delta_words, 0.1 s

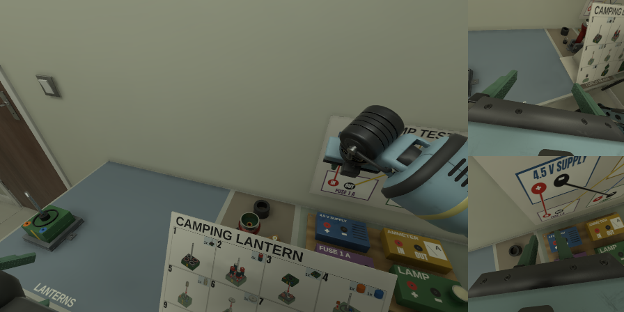R 281 345 433, 25 79 56, 91 -1 -40, 34. L -379 430 194, 58 53 61, 71 4 -71, 110. Base. Camera 629, 0 58 81, 100 0 0

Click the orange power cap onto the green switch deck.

R left 1 L right 0 B502492499
